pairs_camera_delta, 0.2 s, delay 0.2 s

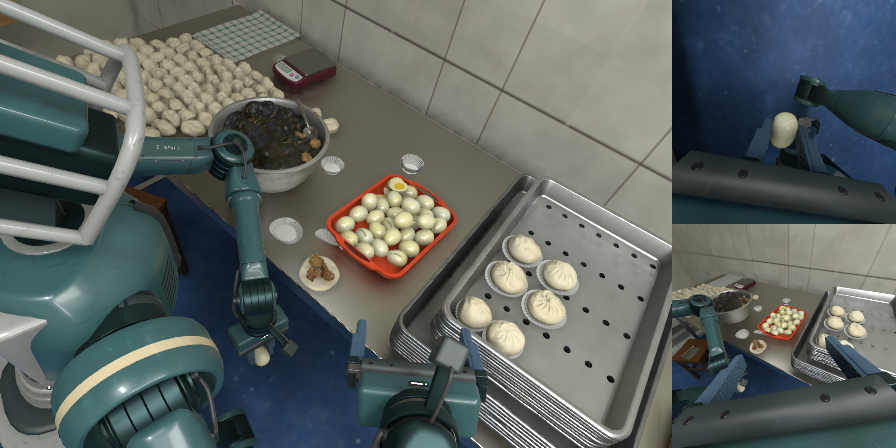R 91 133 519, 13 -37 92, 99 6 -11, 110. L -162 277 942, -10 69 71, -81 36 -46, 32. Base. Camera 1651, 12 -64 -76

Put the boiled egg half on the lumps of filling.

L: position x=+18 y=-65 z=-51 rotation rx=-0.3 ry=-0.1 rz=+1.3 grip=-1 | base forward=+0 left=+0 turn_left=+0.0
